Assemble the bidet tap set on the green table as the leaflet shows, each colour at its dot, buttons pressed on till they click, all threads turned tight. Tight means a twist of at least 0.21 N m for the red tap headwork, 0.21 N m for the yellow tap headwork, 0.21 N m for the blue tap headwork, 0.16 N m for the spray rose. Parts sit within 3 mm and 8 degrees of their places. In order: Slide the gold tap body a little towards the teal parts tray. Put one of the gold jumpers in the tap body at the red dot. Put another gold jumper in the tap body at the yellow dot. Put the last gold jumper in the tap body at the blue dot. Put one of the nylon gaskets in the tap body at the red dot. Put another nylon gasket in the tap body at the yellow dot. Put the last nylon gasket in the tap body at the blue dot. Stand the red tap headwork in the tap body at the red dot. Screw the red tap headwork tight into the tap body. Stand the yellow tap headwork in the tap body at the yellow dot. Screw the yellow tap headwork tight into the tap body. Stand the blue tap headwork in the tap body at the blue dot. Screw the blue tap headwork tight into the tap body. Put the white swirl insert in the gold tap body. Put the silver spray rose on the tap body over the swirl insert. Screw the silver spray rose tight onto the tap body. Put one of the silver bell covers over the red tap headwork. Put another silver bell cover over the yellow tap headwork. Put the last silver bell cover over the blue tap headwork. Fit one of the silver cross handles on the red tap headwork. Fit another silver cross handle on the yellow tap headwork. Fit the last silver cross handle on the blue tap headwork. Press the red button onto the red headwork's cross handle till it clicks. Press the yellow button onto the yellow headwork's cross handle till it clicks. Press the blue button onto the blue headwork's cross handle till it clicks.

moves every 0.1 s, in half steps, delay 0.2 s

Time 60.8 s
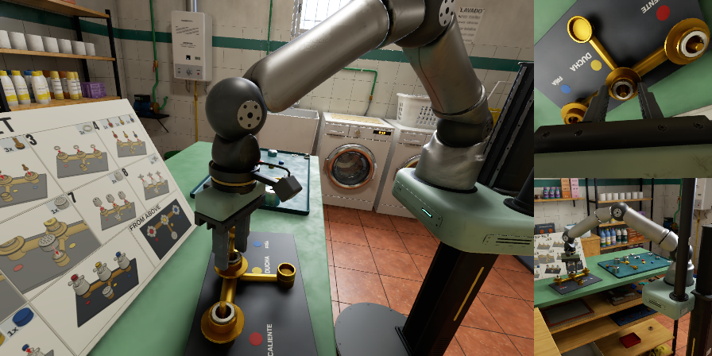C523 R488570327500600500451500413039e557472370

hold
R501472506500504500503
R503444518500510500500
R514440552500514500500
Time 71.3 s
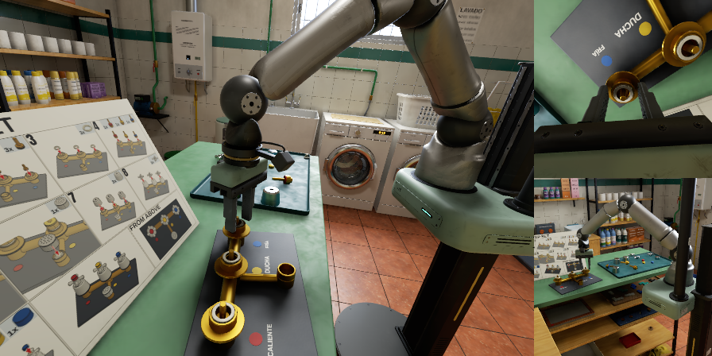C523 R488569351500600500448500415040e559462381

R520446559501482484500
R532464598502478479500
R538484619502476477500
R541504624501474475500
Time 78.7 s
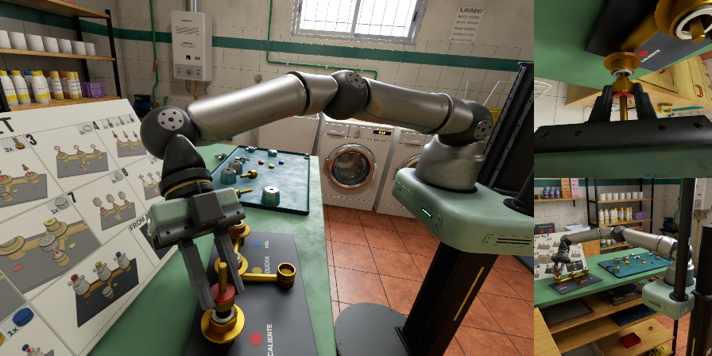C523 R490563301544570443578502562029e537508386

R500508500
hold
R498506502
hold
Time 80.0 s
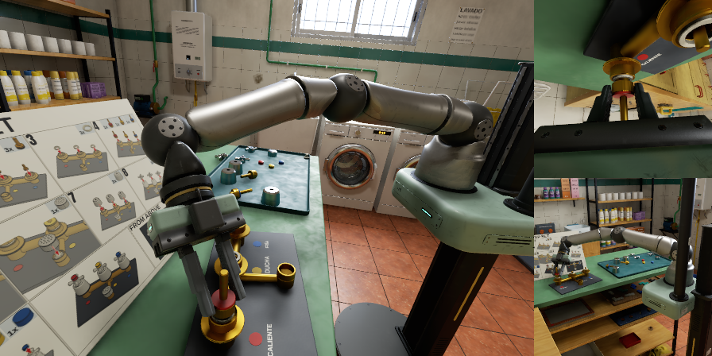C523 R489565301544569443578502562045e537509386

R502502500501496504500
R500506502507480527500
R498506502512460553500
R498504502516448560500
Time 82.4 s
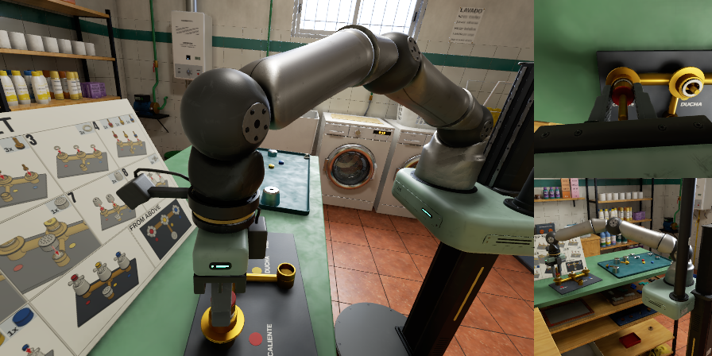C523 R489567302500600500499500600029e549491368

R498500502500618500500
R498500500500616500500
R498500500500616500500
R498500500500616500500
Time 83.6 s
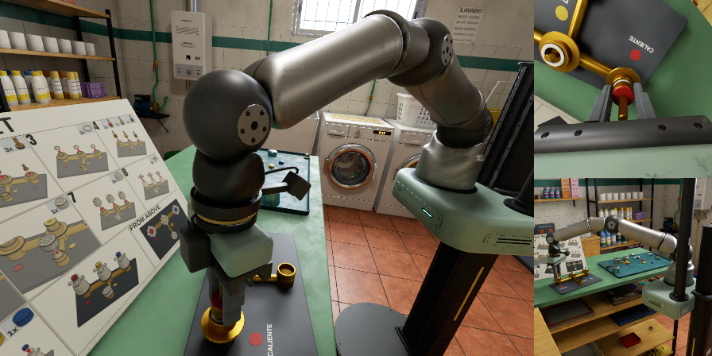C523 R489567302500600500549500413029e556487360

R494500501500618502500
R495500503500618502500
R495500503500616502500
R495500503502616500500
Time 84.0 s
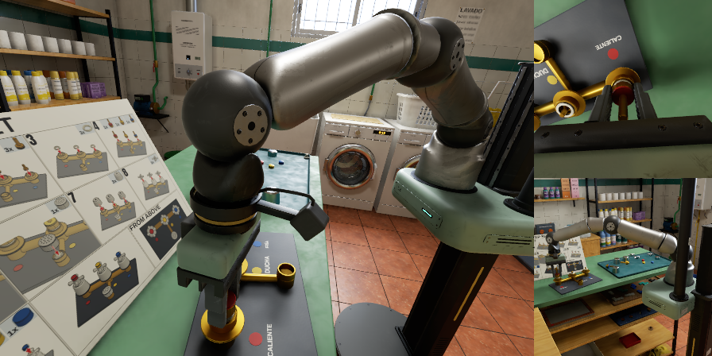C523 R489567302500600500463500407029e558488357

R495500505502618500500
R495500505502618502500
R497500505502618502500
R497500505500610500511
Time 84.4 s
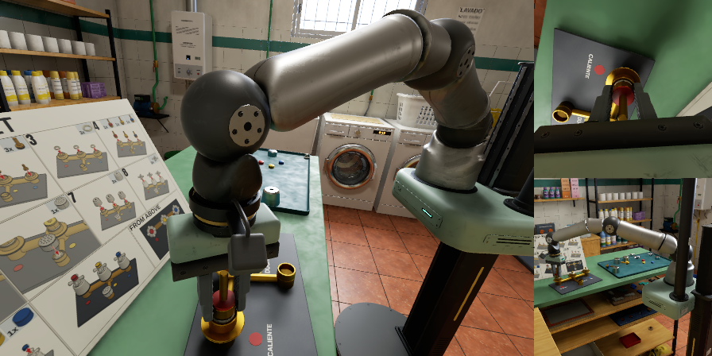C523 R489567302501600500405500470029e560488354

R497500505500568500500
R499500504502524500500
hold
R500500498500492500500
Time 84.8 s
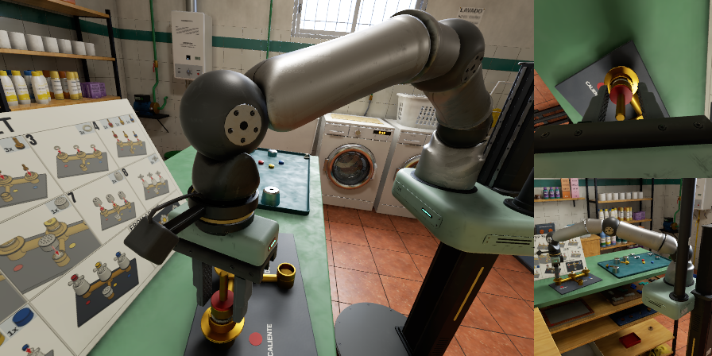C523 R488567303500600500409500542040e561489352

R500500500500454500500
R500500500500412500500
R500500500500394500500
R498500500500392500500
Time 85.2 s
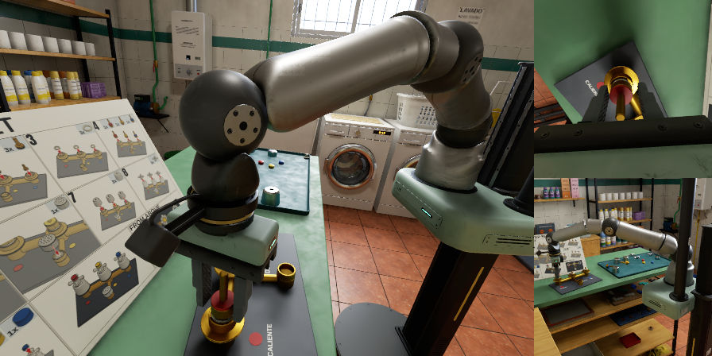C523 R489568302500600500402500519040e561489353

R500500500500392500500
R500500500500392500500
R500500500500392500500
R500500500500392498500
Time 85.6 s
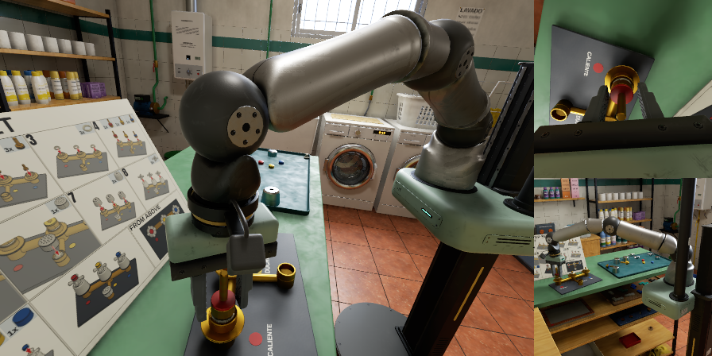C523 R489568302500600500420500440040e559488355

R500500500500392498500
R500500500500392500500
R500500500500392500500
R500500500500392500500
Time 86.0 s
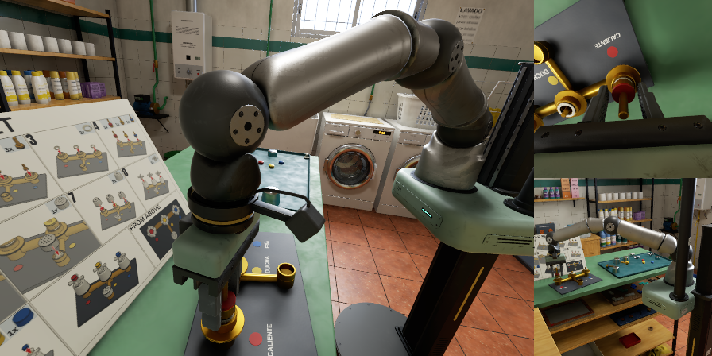C523 R488568302500600500480500402040e557488357

R500500500500392500500e485502517
R500500500500392500500
R500500500500392500500
R502500500500392500500
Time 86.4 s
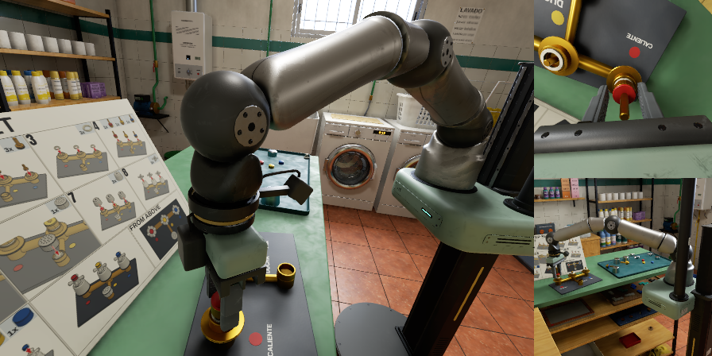C523 R488567302500600500567500425040e554488361

R500500500500392500500
R498500500500392500500
R500500500502392500500
R502500502502392500500
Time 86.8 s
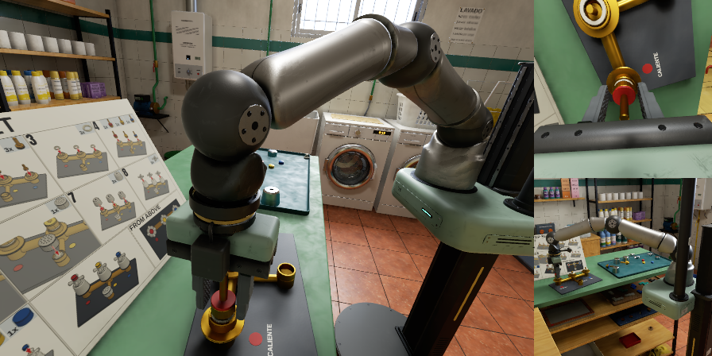C523 R488567302500600500600500499040e552489364

R500502500500392498500
R500502498500392498500
R500500500500392500500
R500498500500398500460
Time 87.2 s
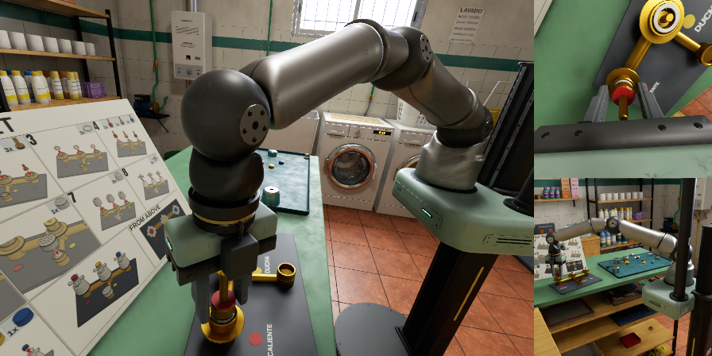C523 R489568302500600500568499573040e550491366

R500500500500438500500
R500502502500480500500
hold
R500502502500508500500
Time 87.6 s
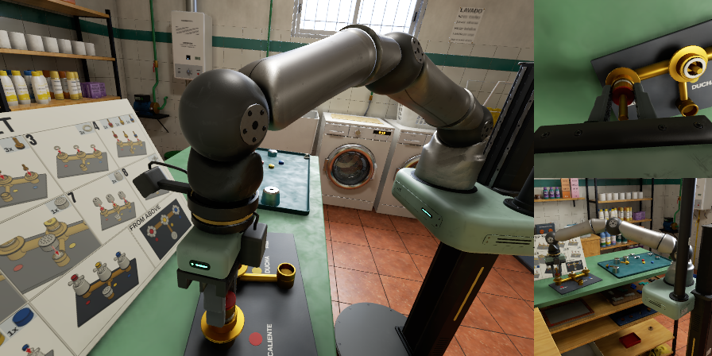C523 R489567302500600501517499599029e549491367

R500502502500546500500
R500502502500588500500
R500502502500608500500
R500502500500610500500
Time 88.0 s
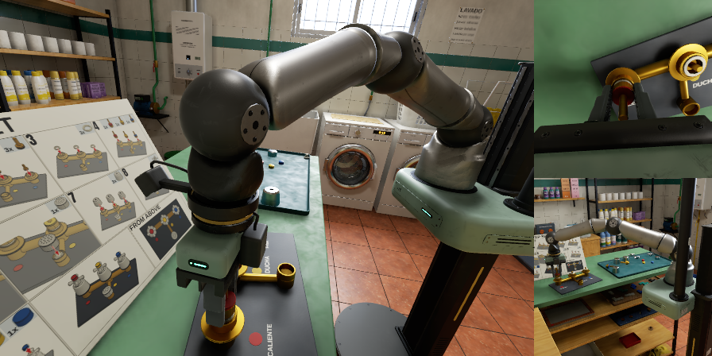C523 R489567302500600500538500592029e550491366

R500502500500610502500
R498502500500608502500
R498502500500608500500
R498502498500608500500
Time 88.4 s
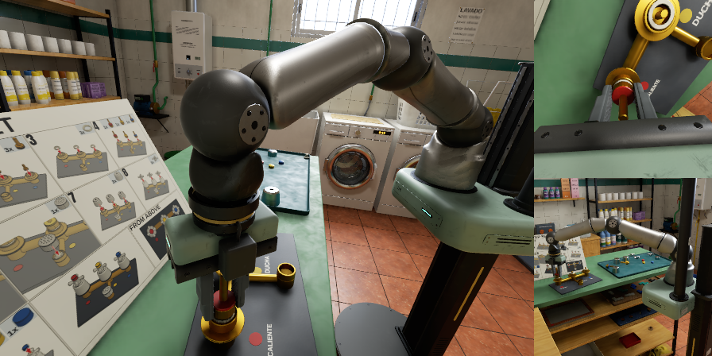C523 R489567302500600500594500533029e552489364

R498502498500608502500
R496502499500610502500
R496502499500610500500
R496502499500608502500
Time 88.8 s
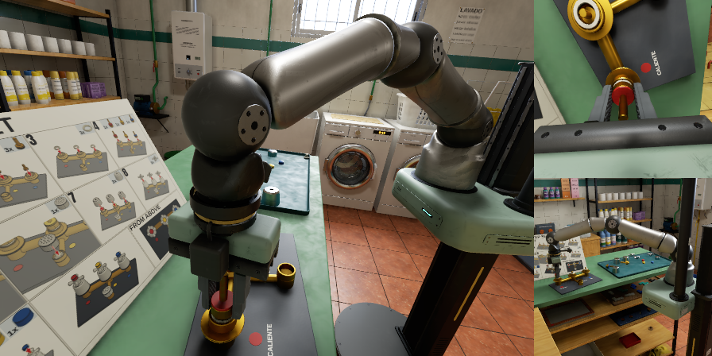C523 R489567302500600500588500453029e554488361

R494502499500608502500
R494502501500608502500
R494502501500608502500
R494502501500608502500
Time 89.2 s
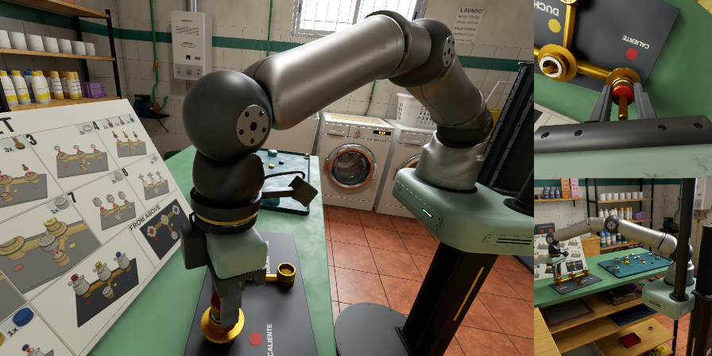C523 R489567302501600500524500403029e556488359

R495502503502610502500
R495502503502610502500
R495502503500608502500
R495502505502608502500
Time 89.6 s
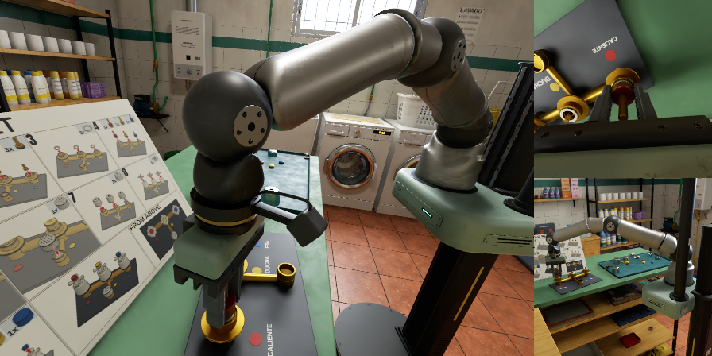C523 R489568302500600500445500417029e559488356

R495502505502608500500
R495502505500610500500
R495502505502610502500
R497502505502600500500
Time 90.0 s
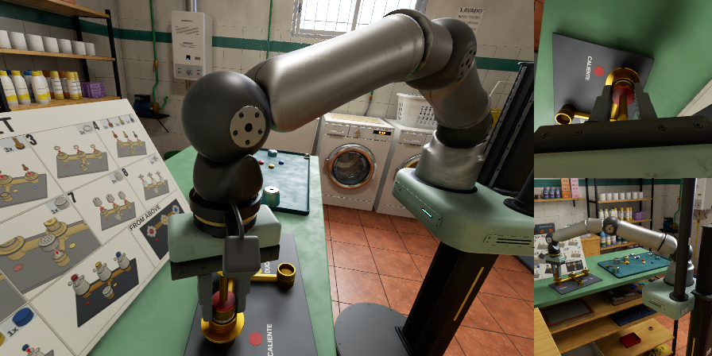C523 R489568302500600499401500485029e561488353

R497502505502562500500
R497500505502522500500
hold
hold
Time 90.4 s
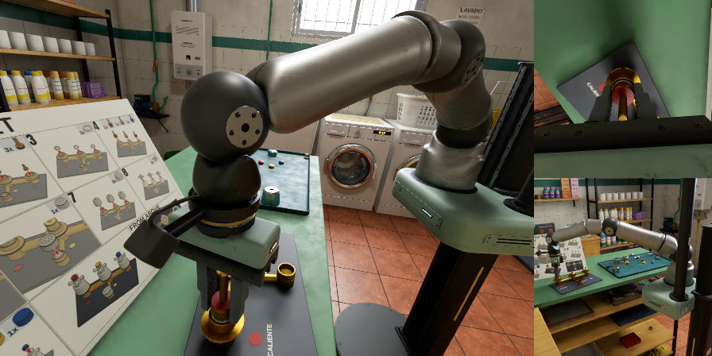C523 R489568302500600500409500541029e562489352

R500500500500500500500
hold
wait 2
R500500500500500500511
hold
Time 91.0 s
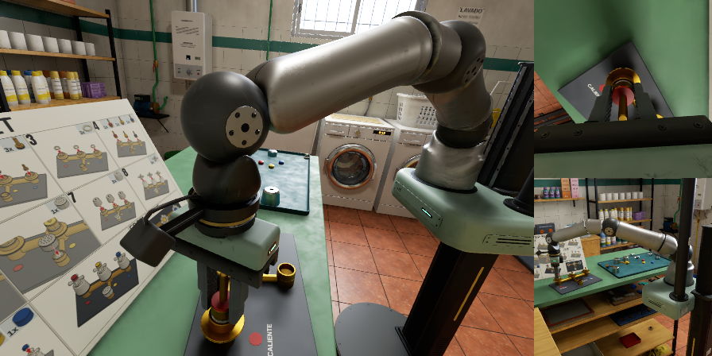C523 R489568302500600500410500543029e562489351

R500500500
hold
R500500500500496500500
R498500502500460500500
R499500504500418500500
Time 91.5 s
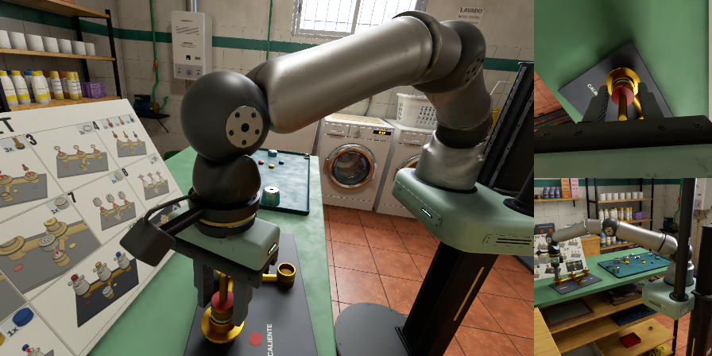C523 R489568302500600500410500543040e562489351

R499500504500398500500
R500500500500392500500
R500500500500392500500
R500500500500392500500
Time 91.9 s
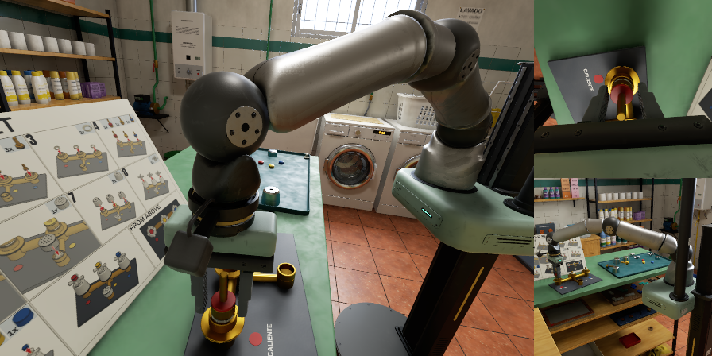C523 R489568302500600500402500483040e560488354

R500500500500392500500
R500500500500392500500
R500500500500392500500
R500500500500392500500
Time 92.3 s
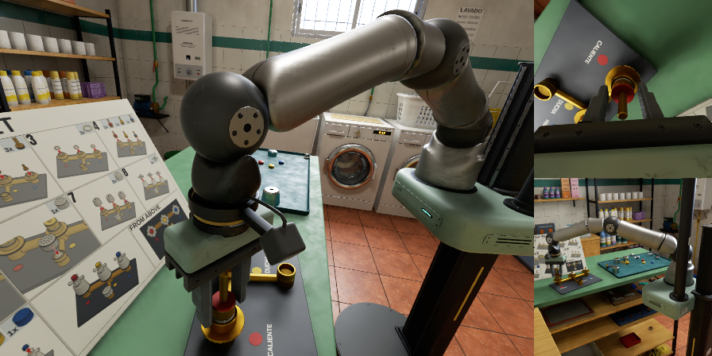C523 R489568302500600500447500415040e558488356

R500500500500392500500
R500500500500392500500
R500500500500392500500
R500502500500392500500
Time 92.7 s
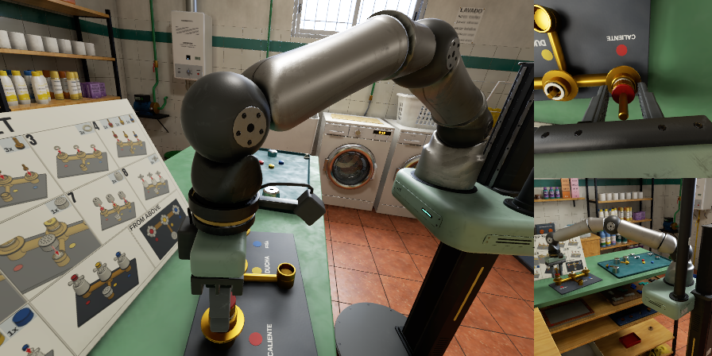C523 R489568302500600500516500401040e556488358

R500500500500392500500
R500500500502392500500
R500500500502392500500
R500500500500392500500
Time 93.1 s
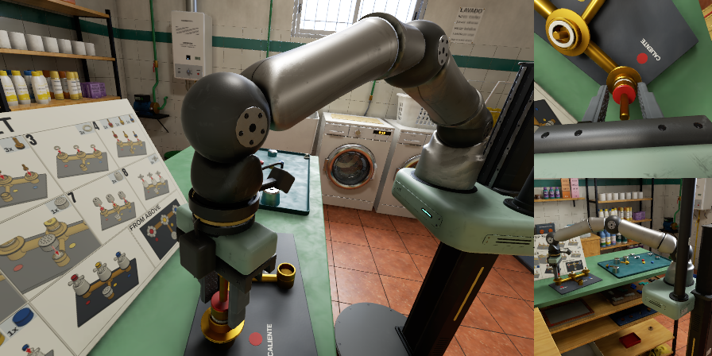C523 R489568302500600500589500454040e554488362

R500500502500394500500
R500500500500392500500
R500502498500392498500
R500500500500392500500
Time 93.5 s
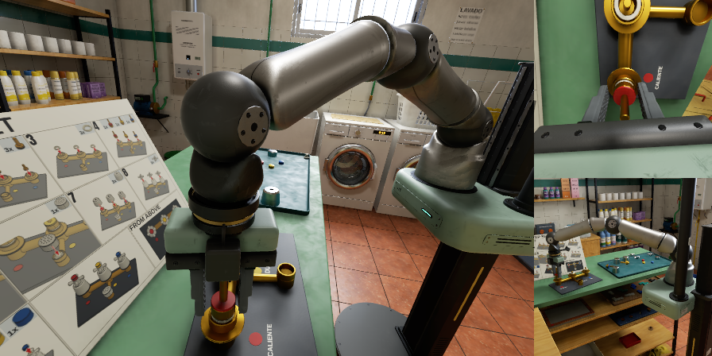C523 R489568302500600500594500535040e552489364

R500500500500392500500
R500498500500396500460
R498502500500430500500
R500500502500472500500
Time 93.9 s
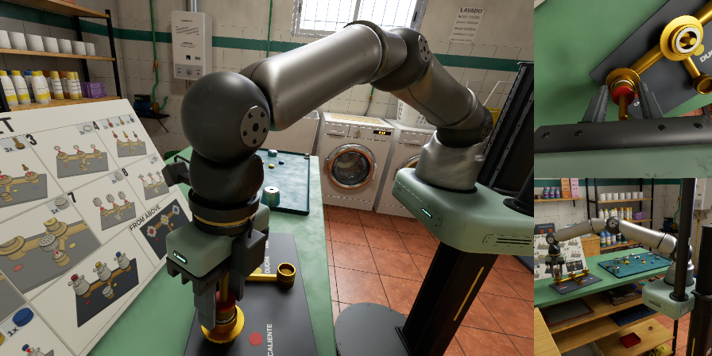C523 R489568302500600500538500593039e550491366

hold
R500500502500504500500
R500500502500538500500
R500500502500582500500
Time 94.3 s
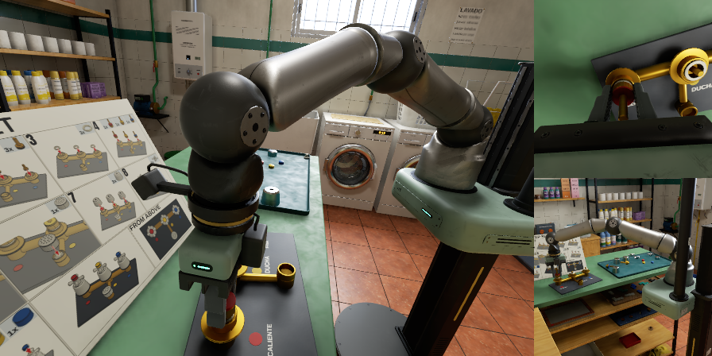C523 R489568302500600500517500599029e550491366

R500500502500606500500
R500500500500610500500
R500500500500610500500
R498500500500608502500
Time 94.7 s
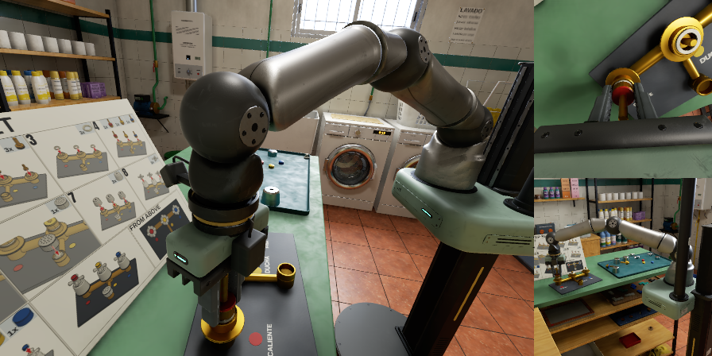C523 R489568302500600500571500571029e551490365

R498500500500608502500
R498500498500610500500
R498500498500610500500
R496500499500608502500
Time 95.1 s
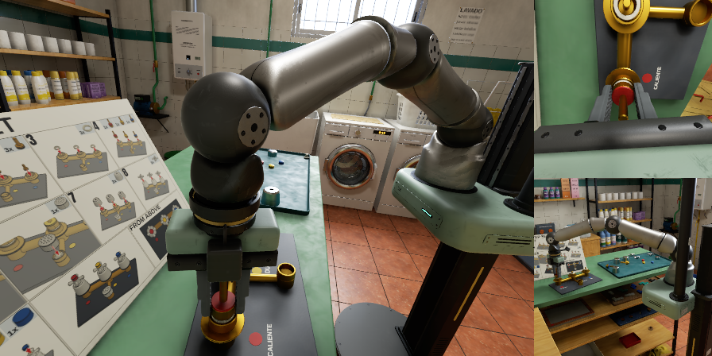C523 R489568302500600500600500506029e553489363

R496500499500608502500
R496500499500610502500
R494500499500610502500
R494500501502608502500
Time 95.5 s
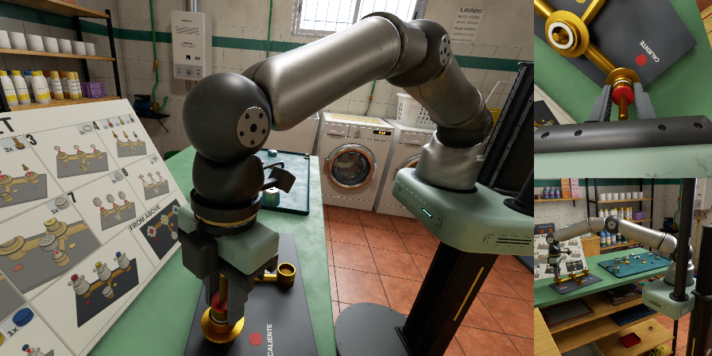C523 R489568302500600500571500430029e555488360

R494500501502608502500
R494500501500610502500
R494500501500610502500
R495500503502608502500
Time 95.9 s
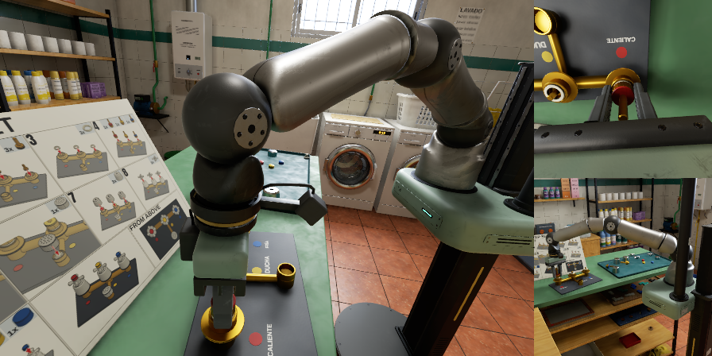C523 R489568302501600500496500400029e557488357

R495500503502608502500
R495500503502610502500
R495500505502610500500
R495500505502610500500
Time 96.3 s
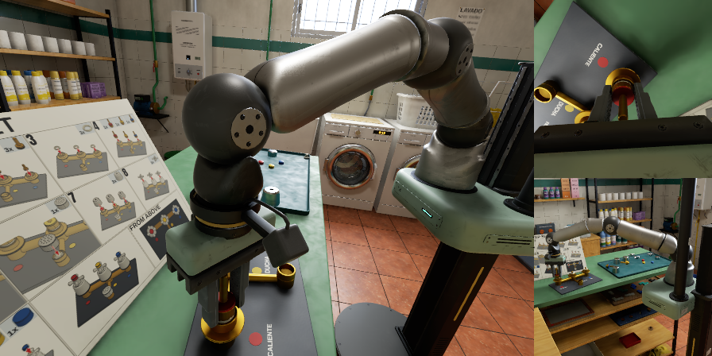C523 R489568302500600500417500444029e560488354

R497500505502608500500
R497500505502604500500
R497500505502572500500
R497500505502528500500
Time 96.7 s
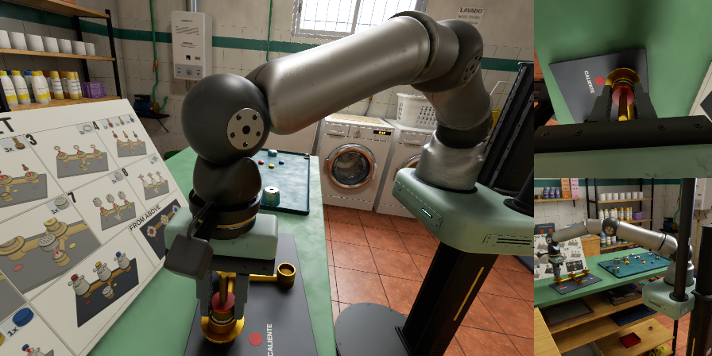C523 R489568302500600500403500524029e562489351

hold
hold
R500500500500500500500
hold
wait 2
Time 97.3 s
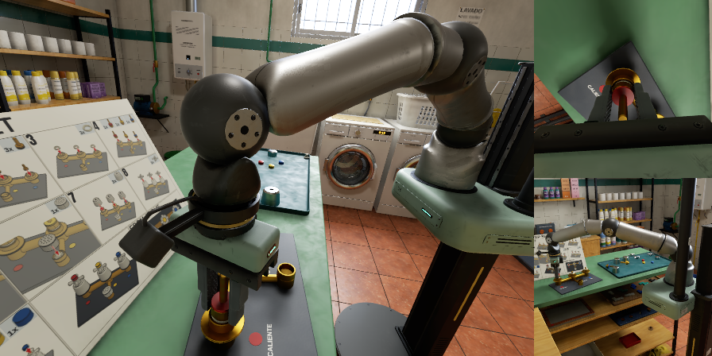C523 R489568302500600500411500545029e562489351

R500500500500500500511
hold
hold
hold
R500500500500488500500
